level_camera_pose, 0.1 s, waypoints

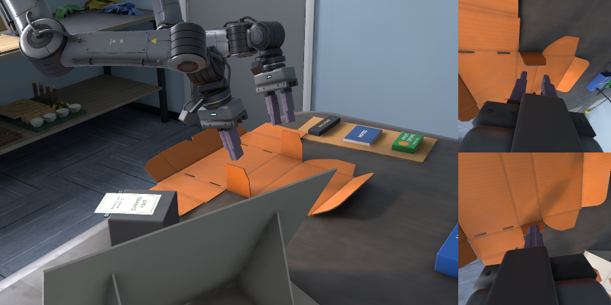R 1 533 1134, 29 96 -3, 77 -25 -58, 0. L 120 524 1307, 17 92 -35, 75 -35 -56, 32. Base. Camera 631, -1 42 91, 100 3 0
R500633534529596497577475442000 L530631577517592465575465444032 B500500500

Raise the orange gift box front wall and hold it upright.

R498631534529596498577475442040 L522631582517592465575465444032
